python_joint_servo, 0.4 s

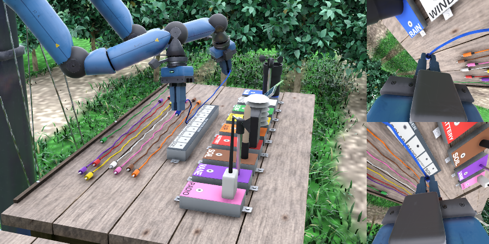R joints -22 26 86 -17 -110 -51, 572 -80 143, 12 -24 -96, 91 -36 20, 12. L joints 16 30 76 -23 -93 -66, 614 459 143, 10 44 -89, -70 -60 -38, 12. Torso joints 736. Base. Camera 971 -1377 582, -27 90 -34, 96 29 1
right.servo_j([-0.387, 0.462, 1.499, -0.292, -1.926, -0.897])
right.gripper.move(0.012)
left.servo_j([0.278, 0.532, 1.332, -0.403, -1.617, -1.154])
left.gripper.move(0.012)
torso.move(0.736)
base.move(0.000, 0.000, 0.000)

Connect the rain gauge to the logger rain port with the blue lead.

right.servo_j([-0.487, 0.496, 1.493, -0.164, -1.832, -0.621])
right.gripper.move(0.000)
left.servo_j([0.351, 0.603, 1.270, -0.247, -1.551, -0.960])
left.gripper.move(0.000)
